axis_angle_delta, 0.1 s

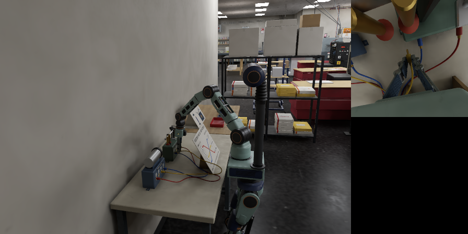R 521 -224 974, 8 1 -100, 0 -100 -1, 14. Base. Camera -41 1718 1819, 28 -92 -27, -96 -28 -4

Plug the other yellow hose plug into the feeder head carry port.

position: 0.0 -4.3 0.0; rotation: -0.55 -0.61 0.58 0.9; gripper: 0.0
base: 0.0 0.0 0.0
